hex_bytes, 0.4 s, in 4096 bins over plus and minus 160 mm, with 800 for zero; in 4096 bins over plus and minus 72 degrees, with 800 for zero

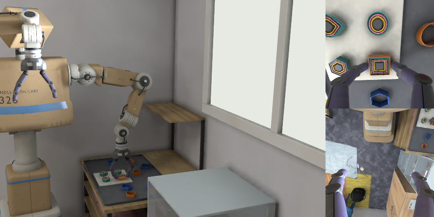R -487 268 1426, 0 100 0, 90 0 43, 126, tips 0 -74 146, 0 74 147. L -200 750 1812, 0 100 0, 93 0 36, 44, tips 0 30 146, 0 -30 147. Base. Camera 781, 0 21 98, 100 -1 0

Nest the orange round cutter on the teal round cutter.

80080080080080080000080080080080080080081A82B6FD8008008008528008318018007CF800800800800
